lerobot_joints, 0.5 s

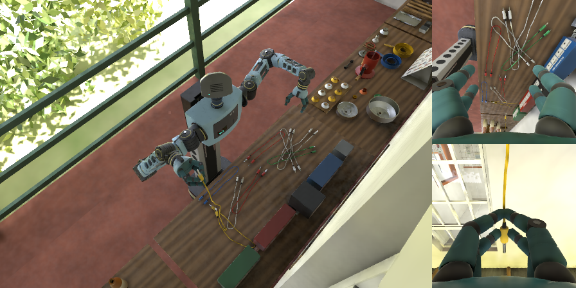R joints 110 99 -48 116 80 -51 -65, 406 -435 1560, 98 0 20, 0 100 0, 0, tips 19 -5 131, 19 5 132, -19 12 131, -19 -12 131. L joints 86 111 -68 121 115 -99 -155, 300 410 1136, 4 -25 -97, 98 17 0, 88, tips 19 52 131, 19 -52 131, -19 -52 131, -19 52 131. Torso joints 760. Base. Camera 824 -714 2594, -40 35 -85, 71 70 -5
{"right_j1.pos": 109.9, "right_j2.pos": 98.9, "right_j3.pos": -47.6, "right_j4.pos": 116.0, "right_j5.pos": 80.3, "right_j6.pos": -51.3, "right_j7.pos": -65.3, "right_grip.pos": 0, "right_thumb_x.pos": 18.6, "right_thumb_y.pos": -4.7, "right_thumb_z.pos": 131.2, "right_index_x.pos": 18.6, "right_index_y.pos": 5.0, "right_index_z.pos": 132.1, "right_middle_x.pos": -18.6, "right_middle_y.pos": 12.5, "right_middle_z.pos": 131.1, "right_ring_x.pos": -18.6, "right_ring_y.pos": -11.7, "right_ring_z.pos": 131.0, "left_j1.pos": 86.0, "left_j2.pos": 110.8, "left_j3.pos": -67.5, "left_j4.pos": 121.3, "left_j5.pos": 115.3, "left_j6.pos": -99.2, "left_j7.pos": -154.7, "left_grip.pos": 79, "left_thumb_x.pos": 18.6, "left_thumb_y.pos": 52.0, "left_thumb_z.pos": 131.4, "left_index_x.pos": 18.6, "left_index_y.pos": -51.9, "left_index_z.pos": 130.9, "left_middle_x.pos": -18.6, "left_middle_y.pos": -52.0, "left_middle_z.pos": 130.9, "left_ring_x.pos": -18.6, "left_ring_y.pos": 51.7, "left_ring_z.pos": 131.0, "t1.pos": 759.9, "forward.pos": 0.0, "left.pos": 0.0, "turn_left.pos": 0.0}

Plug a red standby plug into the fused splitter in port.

{"right_j1.pos": 117.4, "right_j2.pos": 115.3, "right_j3.pos": -64.5, "right_j4.pos": 105.9, "right_j5.pos": 107.8, "right_j6.pos": -42.0, "right_j7.pos": -100.1, "right_grip.pos": 0, "right_thumb_x.pos": 18.5, "right_thumb_y.pos": 18.0, "right_thumb_z.pos": 117.6, "right_index_x.pos": 18.6, "right_index_y.pos": -28.3, "right_index_z.pos": 108.7, "right_middle_x.pos": -18.6, "right_middle_y.pos": -19.0, "right_middle_z.pos": 112.2, "right_ring_x.pos": -18.6, "right_ring_y.pos": 19.2, "right_ring_z.pos": 112.2, "left_j1.pos": 88.5, "left_j2.pos": 110.6, "left_j3.pos": -69.8, "left_j4.pos": 121.5, "left_j5.pos": 114.5, "left_j6.pos": -99.6, "left_j7.pos": -154.5, "left_grip.pos": 79, "left_thumb_x.pos": 18.6, "left_thumb_y.pos": 52.3, "left_thumb_z.pos": 131.4, "left_index_x.pos": 18.6, "left_index_y.pos": -52.3, "left_index_z.pos": 130.9, "left_middle_x.pos": -18.6, "left_middle_y.pos": -52.4, "left_middle_z.pos": 130.8, "left_ring_x.pos": -18.6, "left_ring_y.pos": 52.3, "left_ring_z.pos": 130.9, "t1.pos": 762.3, "forward.pos": 0.0, "left.pos": 0.2, "turn_left.pos": 0.0}
